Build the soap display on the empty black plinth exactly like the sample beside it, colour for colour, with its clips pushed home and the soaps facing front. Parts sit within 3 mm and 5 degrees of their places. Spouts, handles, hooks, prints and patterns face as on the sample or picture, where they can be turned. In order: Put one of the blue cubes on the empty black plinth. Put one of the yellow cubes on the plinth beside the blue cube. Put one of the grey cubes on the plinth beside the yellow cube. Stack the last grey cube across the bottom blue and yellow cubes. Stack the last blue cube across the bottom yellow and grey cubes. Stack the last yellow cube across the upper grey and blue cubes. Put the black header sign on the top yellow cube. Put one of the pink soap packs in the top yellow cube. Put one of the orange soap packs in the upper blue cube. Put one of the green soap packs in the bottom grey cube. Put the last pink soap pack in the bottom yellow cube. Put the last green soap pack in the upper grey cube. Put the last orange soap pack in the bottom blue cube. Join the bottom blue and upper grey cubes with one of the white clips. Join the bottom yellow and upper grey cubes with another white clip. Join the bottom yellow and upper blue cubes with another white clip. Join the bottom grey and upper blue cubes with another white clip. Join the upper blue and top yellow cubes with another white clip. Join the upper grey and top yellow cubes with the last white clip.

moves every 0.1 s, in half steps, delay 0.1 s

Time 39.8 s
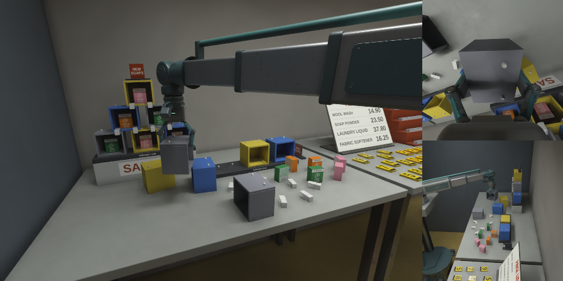C516 R471547411499600499401500511085e486492392

R593482604501576498500
R592486606501576498500
R591490608500578500500
R591496608500576500500
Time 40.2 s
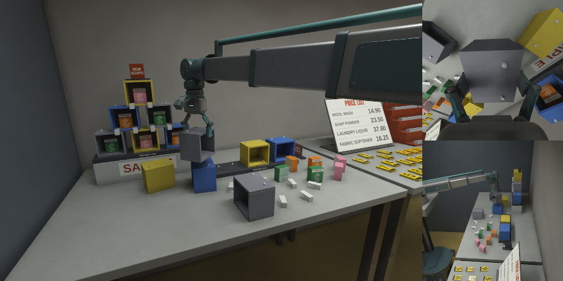C516 R486544429500600499414500552085e500489407

R589504609500576500500
R587516608501572498500
R582530609501568498500
R576550604501558498500
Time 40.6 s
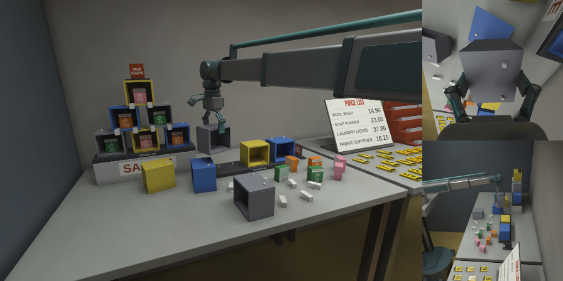C516 R501545447500600499444501583085e513489423

R565570598500548500500
R549590583500534500500
R535602565502520501500
R520600542
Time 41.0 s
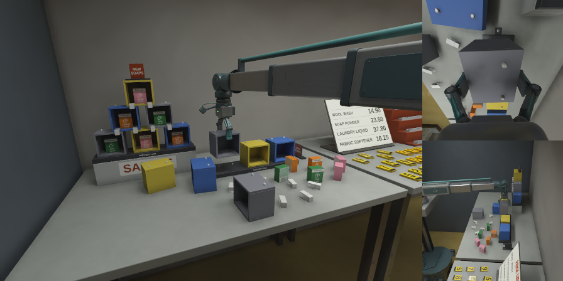C516 R512557462500600499468501595085e522498439

R510586523
R503554510
R501526503
R500506500500500500500
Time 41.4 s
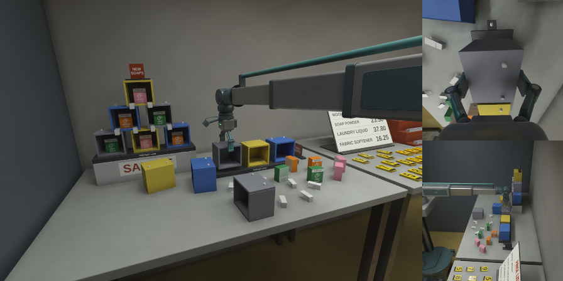C516 R514571466500600500470500595085e524512444

hold
hold
R500506500
R500512500501500498500
R500518500
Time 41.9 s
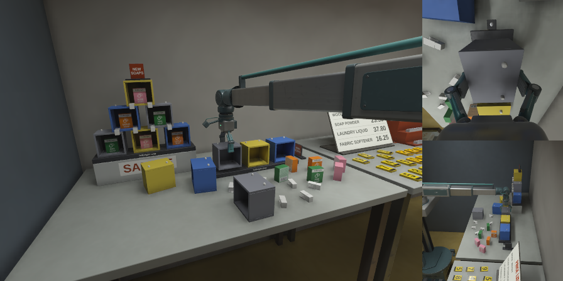C516 R514572466500600500470500595085e524513444

R500516500
R500510500
hold
R500502500
